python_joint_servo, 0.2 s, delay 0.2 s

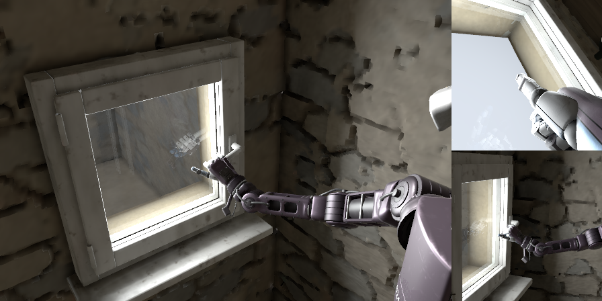R joints 22 47 -12 58 -109 -37 123, 582 -565 1253, 66 -75 -11, 43 24 87, 0, tips 59 78 67, 19 36 50, 5 33 43, -10 32 40, -23 33 56. Torso joints 927. Camera 319 523 1898, 16 -87 -47, -99 -17 -2
arm.servo_j([0.389, 0.815, -0.210, 1.014, -1.904, -0.639, 2.152])
arm.gripper.move(0.000)
arm.move_thumb(0.059, 0.078, 0.067)
arm.move_index(0.019, 0.036, 0.050)
arm.move_middle(0.005, 0.033, 0.043)
arm.move_ring(-0.010, 0.032, 0.040)
arm.move_little(-0.023, 0.033, 0.056)
torso.move(0.927)

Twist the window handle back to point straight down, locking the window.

arm.servo_j([0.360, 0.928, -0.354, 0.907, -2.047, -0.629, 2.172])
arm.move_thumb(0.054, 0.081, 0.067)
arm.move_index(0.019, 0.036, 0.047)
arm.move_middle(0.004, 0.036, 0.044)
arm.move_ring(-0.010, 0.034, 0.039)
arm.move_little(-0.023, 0.034, 0.053)
